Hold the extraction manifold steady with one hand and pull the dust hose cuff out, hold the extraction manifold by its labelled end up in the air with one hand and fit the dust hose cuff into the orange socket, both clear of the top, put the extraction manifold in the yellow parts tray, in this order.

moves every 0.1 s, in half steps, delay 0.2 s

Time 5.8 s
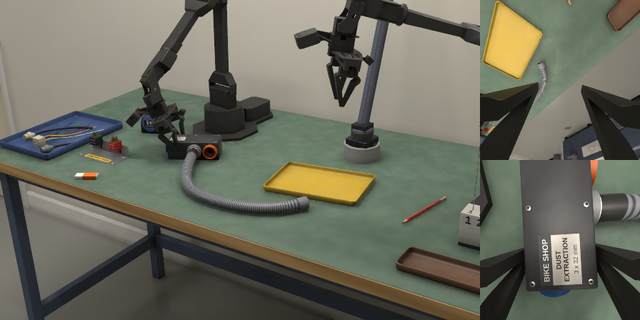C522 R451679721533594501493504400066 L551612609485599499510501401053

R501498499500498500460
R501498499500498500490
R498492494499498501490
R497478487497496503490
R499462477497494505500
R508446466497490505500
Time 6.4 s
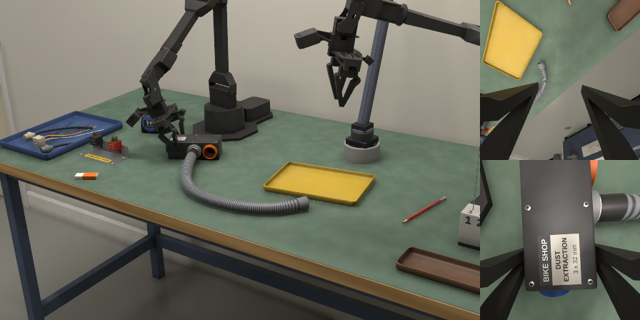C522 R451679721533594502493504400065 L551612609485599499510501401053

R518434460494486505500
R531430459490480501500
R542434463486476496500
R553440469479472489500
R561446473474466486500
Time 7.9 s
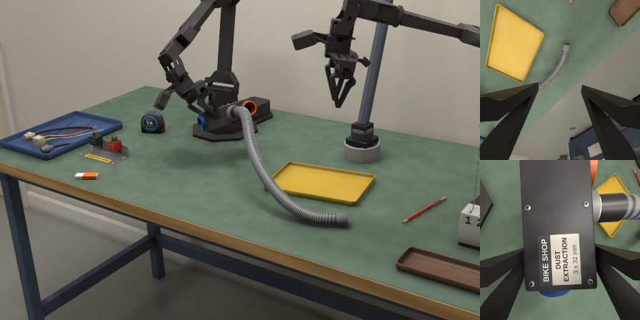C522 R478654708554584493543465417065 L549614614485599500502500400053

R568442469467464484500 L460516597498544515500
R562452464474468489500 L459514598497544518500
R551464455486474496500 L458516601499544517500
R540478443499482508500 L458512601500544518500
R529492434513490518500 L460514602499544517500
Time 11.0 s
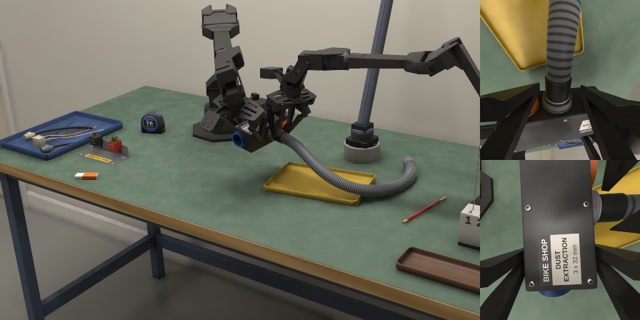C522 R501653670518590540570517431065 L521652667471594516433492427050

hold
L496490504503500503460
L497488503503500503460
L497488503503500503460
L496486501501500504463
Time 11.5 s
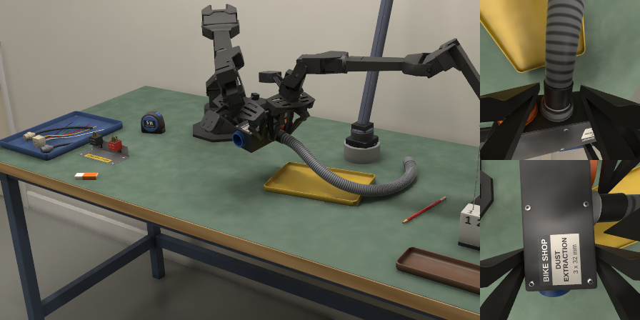C522 R501653670518590540570517431065 L520654667471594516433492426049

hold
L494486500
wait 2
R494482500497496497500 L491480478498496504500
R480478502497492497500 L488476457497494503500
R468476507500490497500 L488478436494490500500
R457476509500488497500 L489480419493488498500
R453478510500486497500 L499482402
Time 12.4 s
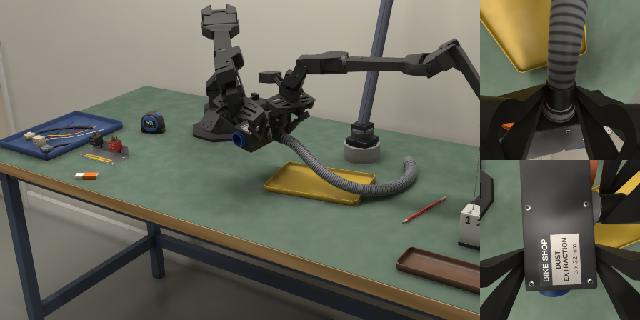C522 R501653670518590540570517431065 L520654667471594517433492427030

R451480508 L512480387
R451480506 L528482384494486500500
R480482499499500499500 L535470416501490507500
R517484495494502500500 L546458483509502513500
R533484492493504498500 L552454534513510512500
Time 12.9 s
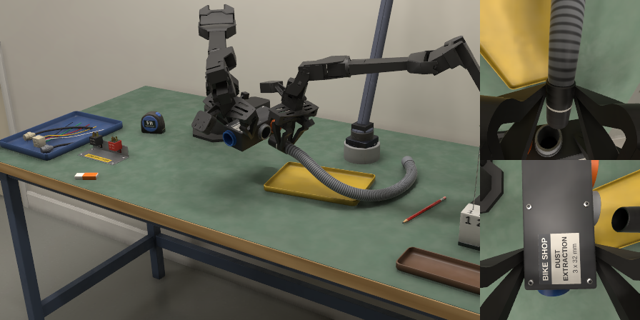C522 R494652671516589543574518435065 L523657653475596511436493423030

R539486490490506498500 L551454554520510504500
R538486488490506498500 L547454562523510496500
R529486490 L539462562525508489500
R522484491493504498500 L532472560524506484500
L521472551521504487500
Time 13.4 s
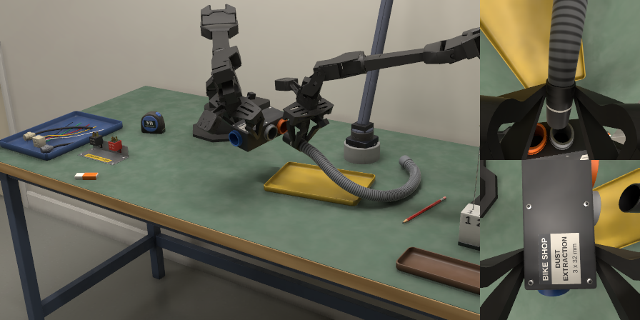C522 R499653671517590541572517432065 L533656658477595521432500427030

L513476542516502491500
L507482526512502495500
R505484493
L498484510
hold
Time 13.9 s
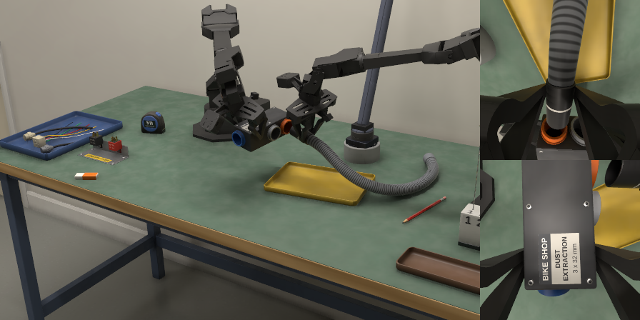C522 R501653670518590541571517432065 L537654666487594531431514429030

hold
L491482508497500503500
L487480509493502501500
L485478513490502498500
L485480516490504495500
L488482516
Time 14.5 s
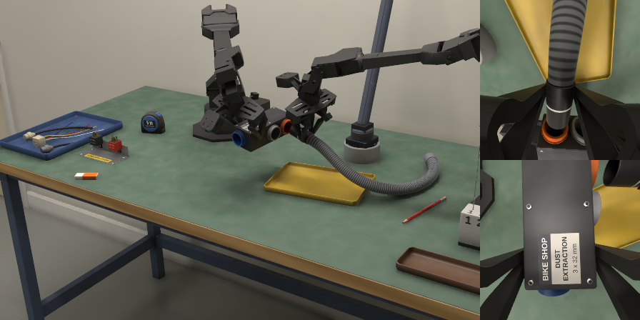C522 R501653670518590540571517432065 L537654666488595530431514429030

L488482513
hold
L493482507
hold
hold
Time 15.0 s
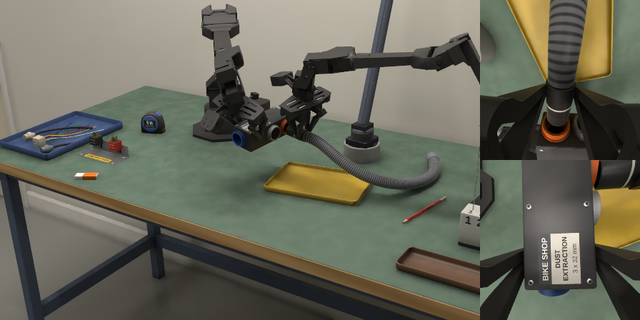C522 R501653670518590540571517432065 L535654668492596526430513430030

L497476505509498513500
L497468505519496521500
L498462504520496522500
hold
hold
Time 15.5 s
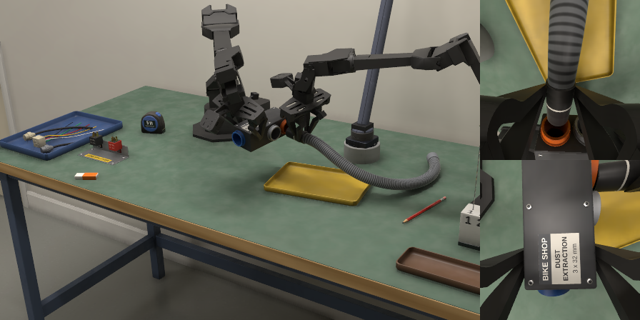C522 R501653670518590540571517432065 L535656669490596528430513430030

hold
L495454507505500512500
L494448511505502512500
L492460512504502510500
L492474512502502506500
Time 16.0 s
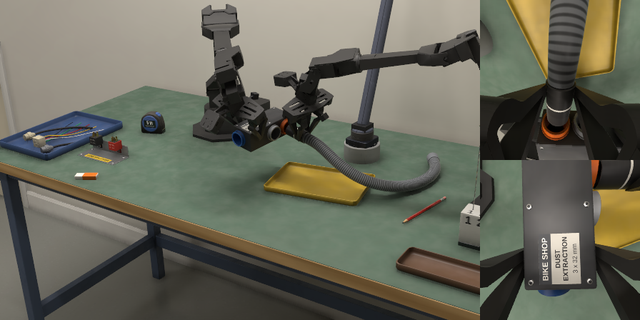C522 R501653670518590540571517432065 L535654669485593532431513429030

L494480514
L491482514
L489484515501500501500
L486482518
L483480520
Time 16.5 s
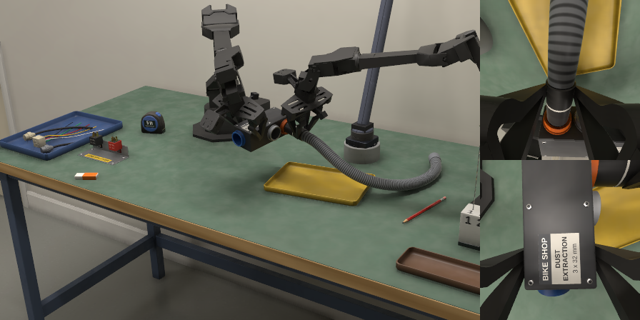C522 R501653670518590540571517432065 L534653670484593533430513430030

L479478524
L477476528
L476474530
L480468531504500507500
L486464529505502509500
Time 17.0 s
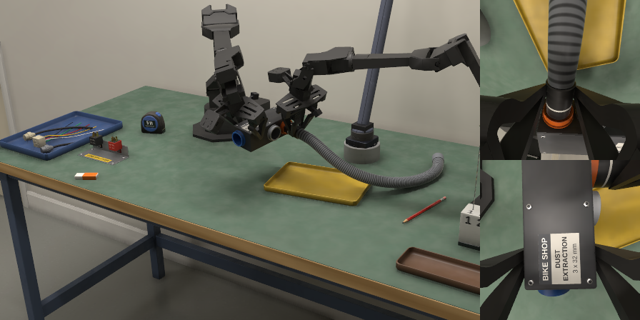C522 R501653670518590540571517432065 L531653674485593533430514430030

L491464524
hold
hold
hold
hold
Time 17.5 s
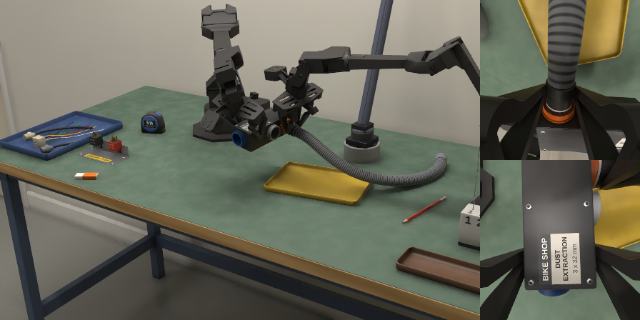C522 R501653670518590540572516432065 L529652675485593533431514429030

R505486493504502489500
R505488493514502480500
R505488493520504471500
R506486495522506470500
R506484495522506470500
R506482495523506469500
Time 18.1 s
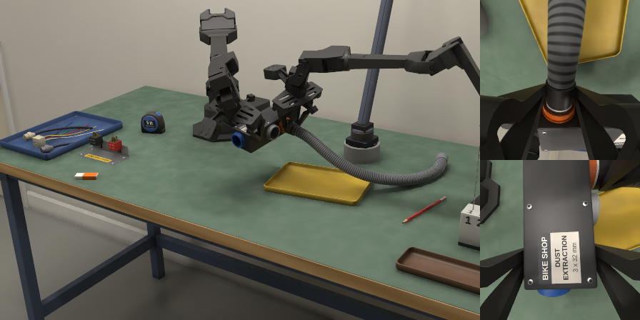C522 R500654670526584549572517433065 L529651675484593533431514429030

R506484495522506467500
R507482493520506469500
R513480491511510479500 L504470529505506509500
R523478487503516492500 L507466542506508510500
R531478483499528501500 L511462554508510512500
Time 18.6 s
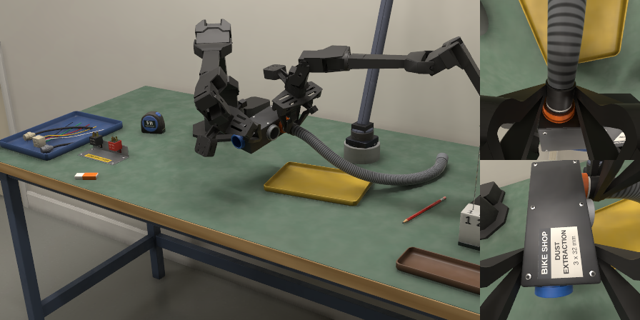C522 R501654671542567561572517433065 L528651675484593533432514428030

R537480481498540507500 L514458567511510512500
R541480480501548510500 L516456579512512513500
R544476480502548514500 L517452589513514515500
R552472478506546516500 L521448602517514517500
R557472479506542516500 L523446608517516517500
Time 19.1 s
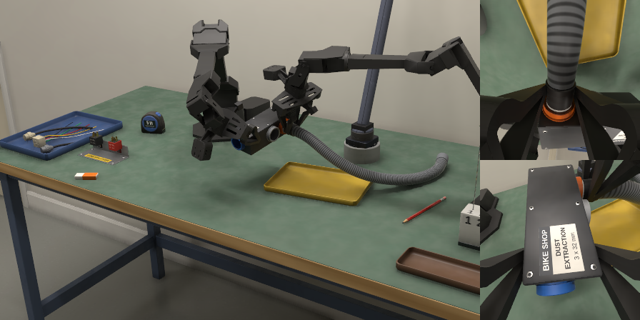C522 R501655670550566557566514426066 L528652675484593532432513428030

R543470486506530513500 L518452583513514515500
R529468493504516507500 L512458553509508510500
R500486497496500498500 L497476503502500506500
hold
R502486496
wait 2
R496480504497492497500 L501480489500500503500
R491474511499484496500 L503484479499500499500
R491472511 L504484478
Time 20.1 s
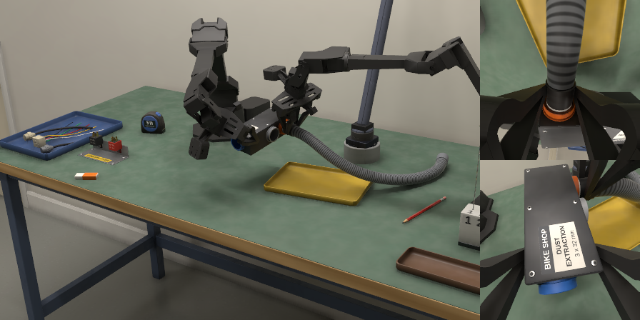C522 R500655670551566555563514424066 L528652675484593533432513428030

L502484475
R490480504495488494500
hold
hold
R494484500495496497500 L497480484501494501500
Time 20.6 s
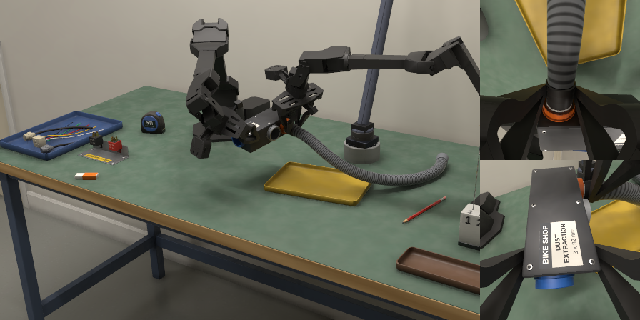C522 R500654671549565558566516427065 L529652675485593533429513431030

R499486496496498498500 L497476497501498504517
R500486497494500500500 L499474499501500504500
hold
R502486496 L499474501
L496472501502500506519
R502488496497500497500 L496456498504500507500
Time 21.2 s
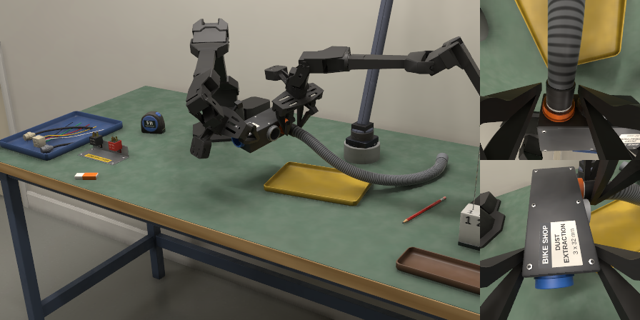C522 R500654671548565559566517427065 L529652675485593532429513431045

R500490494 L496438493504500510500
R500484497496502498500 L501418486
R500476500493506498500 L506398479
R500472506493516501500 L516386470504500510500
R498472510490526504500 L526386461504500507500
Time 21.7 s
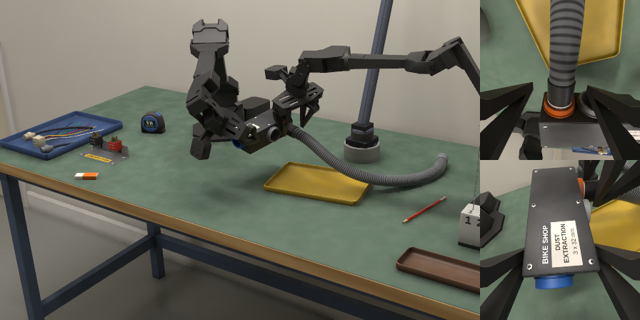C522 R500655671548565559566517427065 L529651675486594532429513431066

R496466511490536506500 L539394444
R496468514488542508500 L550402424
R495470515490544509500 L564416409
R495472515490546509500 L574424400
R495472515490546509500 L580432397502498506500
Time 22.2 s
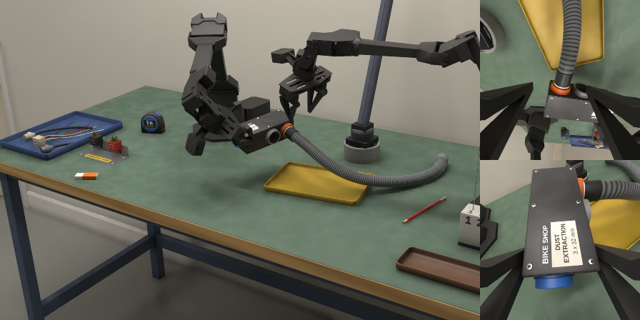C522 R500655672553567552554520418065 L534639668486594532429513431066

R496474514490546509500 L580436397
R498476513488546511500 L577440403501500504500
R506480510487546509500 L572444409
R527492506484544506500 L560452429
R551506500480542504500 L544460450
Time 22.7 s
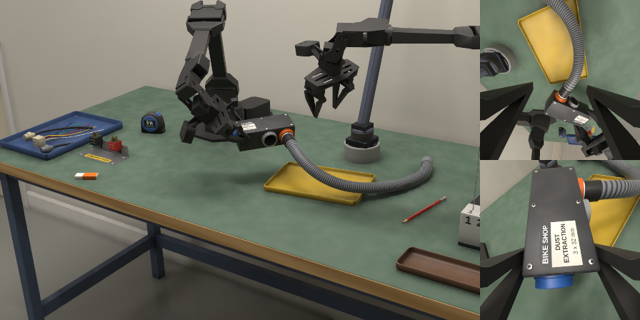C522 R499656677561573532522523405065 L549629646486593533429513431066

R572518497477542501500 L527468473
R588524494474540501500
R594524492473540500500
R593524487475540498500
R592524486475542498500
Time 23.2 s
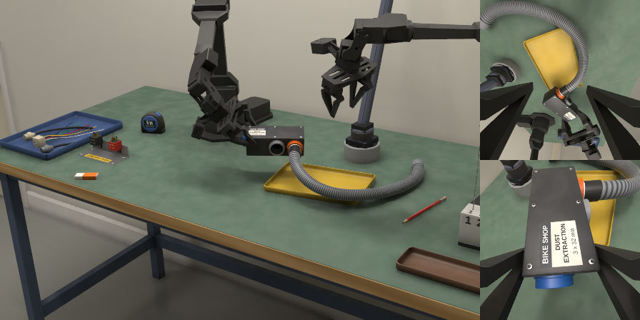C522 R508662678563578507493515401065 L556626636486594532429513431066

R590524484475540498500
R583530485479536500500
R572534484483530499500
R558528478487522498500
R546526470490516498500
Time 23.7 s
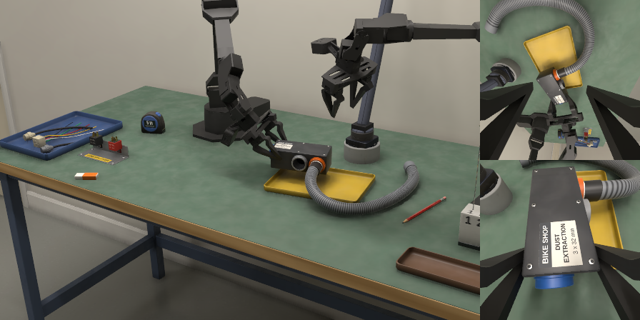C522 R525672677560578482469502405065 L556626636486594532429514431066

R533520471
R521516476
R512514484497504497500
R504516496499502499510
R500518503
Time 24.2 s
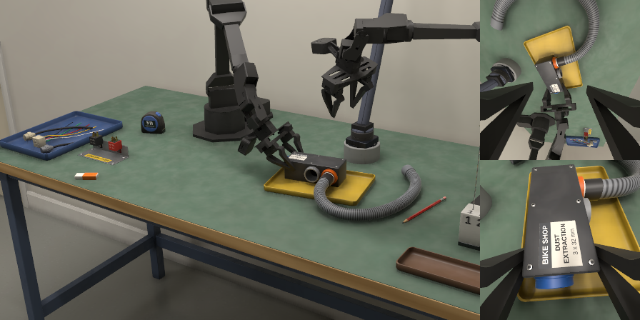C522 R534679674558577472460497409065 L556626636486594532429514431066

hold
R502494496501498499500
R502484490503494497500
R502480487
hold
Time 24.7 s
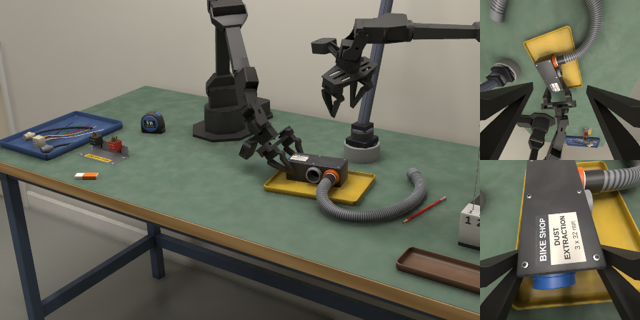C522 R535681674558576472459497409066 L556626636486594532429514431066

hold
hold
R501488489497500497500
hold
hold
